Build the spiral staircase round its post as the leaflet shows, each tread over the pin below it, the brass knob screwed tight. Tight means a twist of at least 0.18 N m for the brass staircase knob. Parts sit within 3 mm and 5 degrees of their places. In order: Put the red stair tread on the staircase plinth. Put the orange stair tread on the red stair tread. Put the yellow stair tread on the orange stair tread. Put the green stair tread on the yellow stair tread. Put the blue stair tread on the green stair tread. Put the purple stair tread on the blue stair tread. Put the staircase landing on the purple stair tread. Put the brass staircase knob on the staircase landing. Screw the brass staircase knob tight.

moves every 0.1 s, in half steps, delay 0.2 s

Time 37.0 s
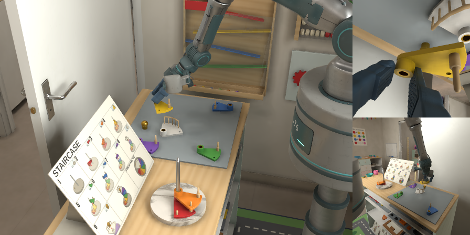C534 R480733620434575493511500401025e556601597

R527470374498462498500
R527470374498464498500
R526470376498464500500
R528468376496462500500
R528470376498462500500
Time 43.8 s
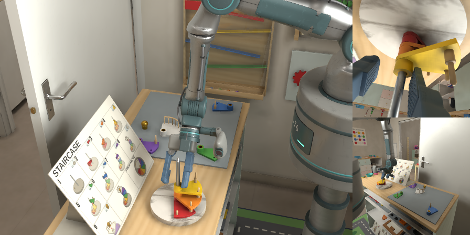C534 R505740507483576437596498472046e534600545

R504434579500508500500
R493434586502512500500
R492444598502518500500
R499460606502526500500
R519488610502530498500
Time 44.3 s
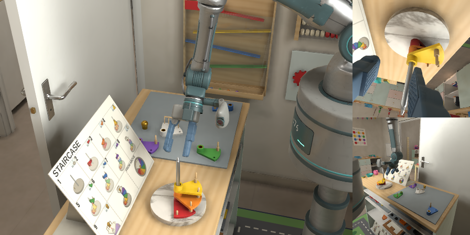C534 R505724528478576439594499465046e542585559

R539516606502530498500
R552536597502530500500
R557546587504528500500
R558554577504526498500
R558556571502526498500
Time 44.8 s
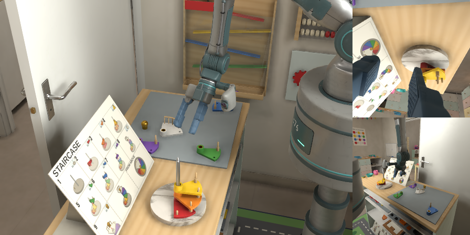C534 R514725557463577448581499441046e552582579

R559556565502524500500
R557554561504522500500
R546546546504518498500
R532532531502512498500
R517516513
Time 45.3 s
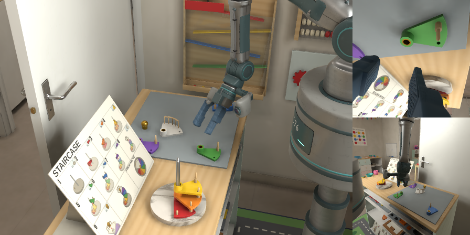C534 R529740576453578458566500425046e560594600

hold
hold
hold
hold
hold
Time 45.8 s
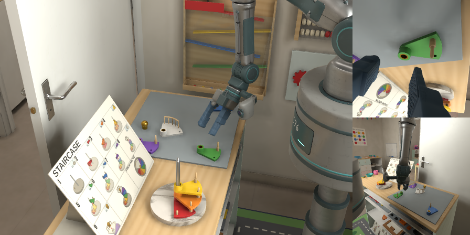C534 R532742578452578460563500422046e563598604

R495512494
R487524489500502500497
R479536482
R476540480500500500494
R474542480
R477540482502500500497
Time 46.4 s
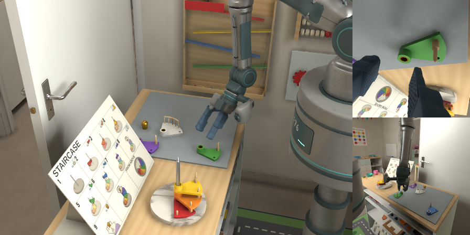C534 R529747576452578461562499422043e560602602

R483534487
R488526495
R496514498
hold
R502502498
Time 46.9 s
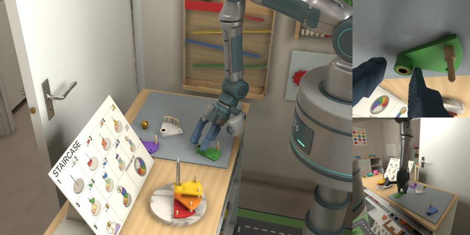C534 R523756573452578461563500422037e554612599

R502502498500500500463
hold
hold
hold
hold
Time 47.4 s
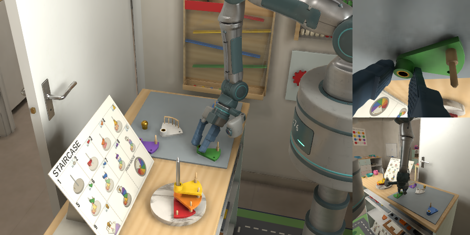C534 R523757573452578461563500422026e553613599

hold
R502480498
R500458496
R497436486500494500500
R495426469500484500500
R489426445498470500500
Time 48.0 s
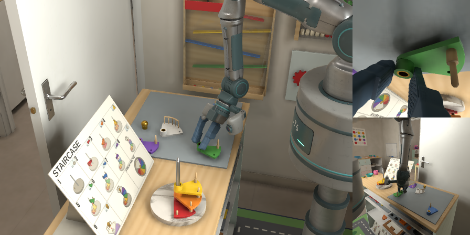C534 R523753573452579461563500422025e554608598

R482434422498458500500
R478440408498450500500
R478442402498448500500
R478442404498446500500
R478442404498446500500
